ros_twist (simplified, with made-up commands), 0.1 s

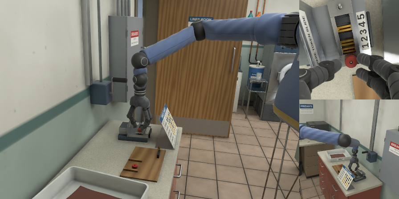R 703 -506 99, 0 0 -100, -92 39 0, 26, tips 0 -25 177, 15 23 178, -15 24 178. Camera 676 745 650, -2 -95 -30, -100 1 3

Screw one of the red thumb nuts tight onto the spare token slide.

twist: {linear: {x: -0.003, y: 0.009, z: 0.000}, angular: {x: 0.01, y: 0.02, z: 1.80}}
gripper: {position: 0.026}
thumb: {thumb_x: 0.000, thumb_y: 0.000, thumb_z: 0.000}
index: {index_x: 0.000, index_y: 0.000, index_z: 0.000}
middle: {middle_x: 0.000, middle_y: 0.000, middle_z: 0.000}
